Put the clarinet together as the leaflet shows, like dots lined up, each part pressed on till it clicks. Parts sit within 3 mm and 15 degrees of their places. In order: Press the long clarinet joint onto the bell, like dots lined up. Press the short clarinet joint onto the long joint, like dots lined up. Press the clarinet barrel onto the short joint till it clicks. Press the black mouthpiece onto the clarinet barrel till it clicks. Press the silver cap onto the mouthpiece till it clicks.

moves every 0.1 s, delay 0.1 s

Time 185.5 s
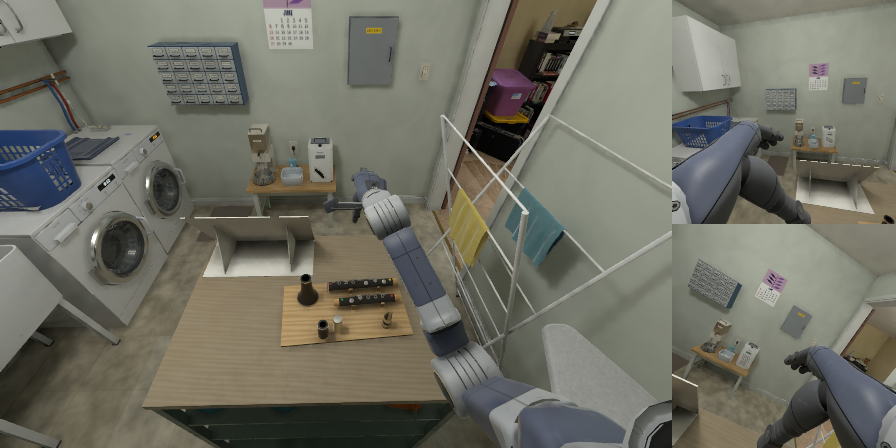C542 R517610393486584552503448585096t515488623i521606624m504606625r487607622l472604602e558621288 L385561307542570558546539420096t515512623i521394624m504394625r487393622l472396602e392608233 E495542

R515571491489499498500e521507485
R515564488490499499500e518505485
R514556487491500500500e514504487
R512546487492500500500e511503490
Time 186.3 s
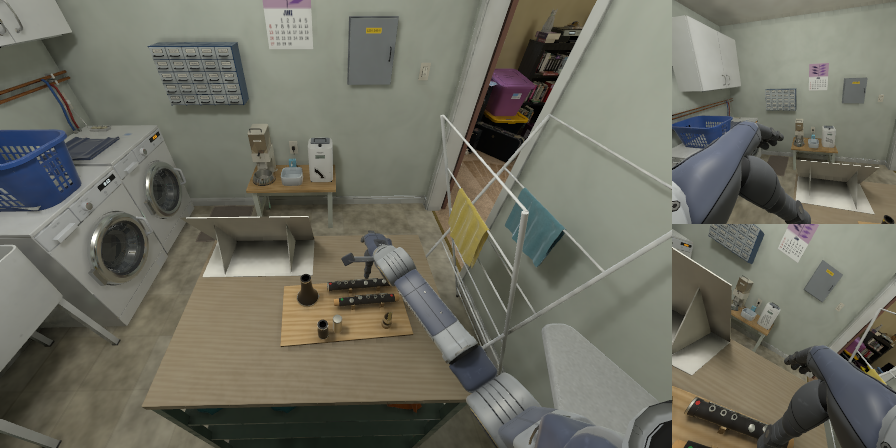C542 R526656384488595528501471596096t515488623i521606624m504606625r487607622l472604602e571626276 L384561307542570558546539420096t515512623i521394624m504394625r487393622l472396602e392608233 E495542

hold
hold
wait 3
R502499499
R502498499
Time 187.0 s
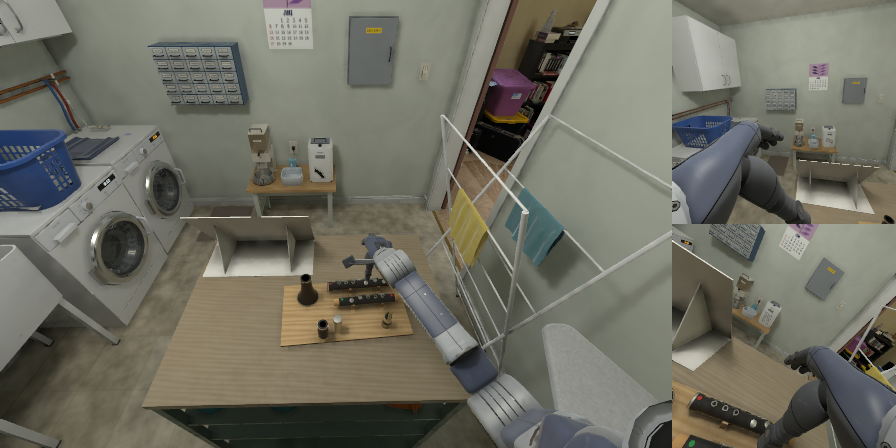C542 R527657383488595528501472596096t515488623i521606624m504606625r487607622l472604602e572626276 L384561307542570558546539420096t515512623i521394624m504394625r487393622l472396602e392608233 E495542

hold
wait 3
Li501500500r500507501l500501500
Li502500500m501500500r500533498l502518507
Lm502500500r502561474l505549500
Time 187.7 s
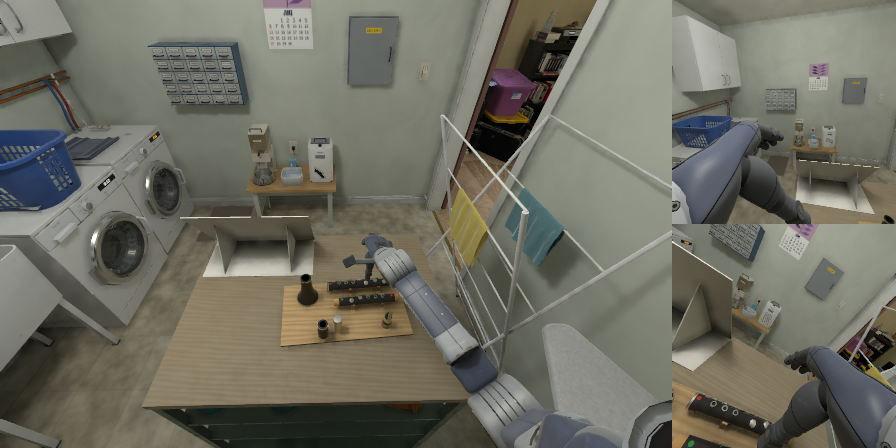C542 R527657384488595528501472596096t515488623i521606624m504606625r487607622l472604602e572626276 L384561307542570558546539420096t515512623i521394624m504394625r487395622l472396602e392608233 E495542

Li502500500r502554453l507562474
Lr504529453l505542454
Lr502506473
Lr500501491l501500481
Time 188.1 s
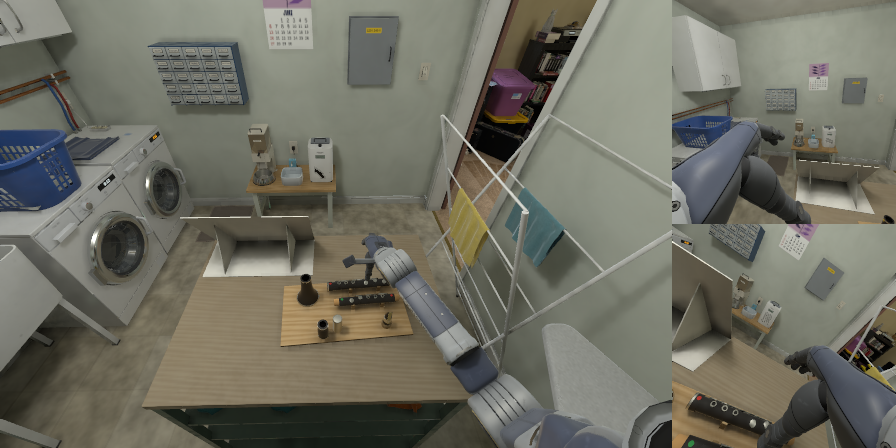C542 R527657384488595528501472596096t515488623i521606624m504606625r487607622l472604602e572626276 L384561307542570558546539420096t515512623i524395624m506394625r490459579l478461580e392608233 E495542

Lr500500495l501499493
R501500499t500507501i500493501m500492500r500493500l500495503 L504502501t500493501i500510501m500507500r500500496
R501502499t500512501i500488501m500488500r500488500l500491505 L510508504500498499500t500488501i500515501m500512500
R501504499499500500500t500512501i500487501m500488500r500488500l500491504 L518517509499497498500t500488501m500512500
